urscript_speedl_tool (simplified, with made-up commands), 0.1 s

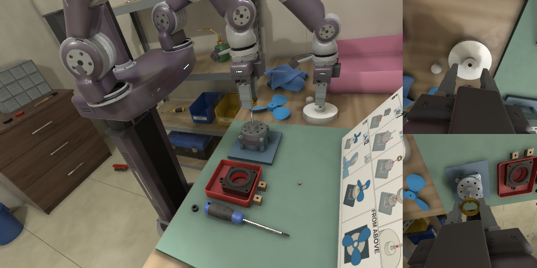R 67 310 553, 0 100 0, -46 0 -89, 38. L 318 423 673, 0 100 0, -46 0 -89, 49. Base. Camera 497, -14 57 81, 97 24 0

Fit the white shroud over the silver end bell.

right: speedl(in_tool([0.002, 0.005, 0.060, 0.00, 0.00, 0.00]), a=5)
right: rq_move(179)
left: speedl(in_tool([0.006, 0.003, 0.061, 0.00, 0.00, 0.00]), a=5)
left: rq_move(122)
set_base([0.000, 0.000, 0.00])
